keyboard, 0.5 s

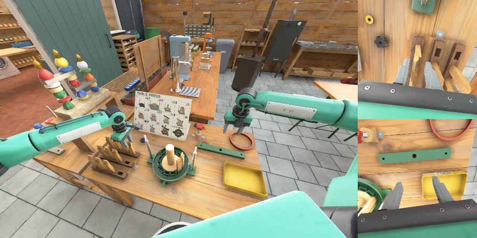R 278 474 422, 0 100 0, 98 0 -18, 60. L -288 557 413, 1 100 1, -29 1 -96, 30. Base. Camera 695, 0 67 74, 100 0 0

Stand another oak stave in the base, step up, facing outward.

L> f22 w1 q1
